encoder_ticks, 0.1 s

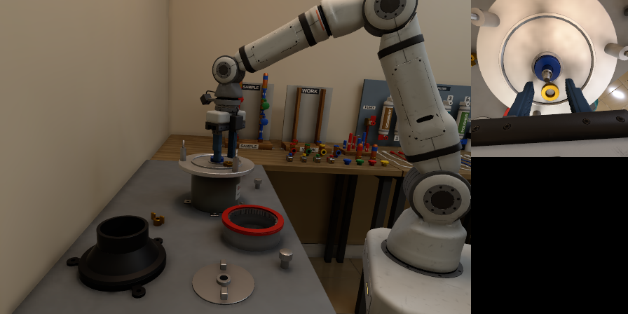R joints 1 18 100 0 62 18, 564 -7 970, 0 0 -100, -33 -95 0, 47. Torso joints 393. Camera 268 748 1175, 32 -91 -25, -94 -34 6
2056,2251,3186,2047,2754,2257,47,393

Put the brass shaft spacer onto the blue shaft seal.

2049,2234,3222,2047,2735,2263,47,393
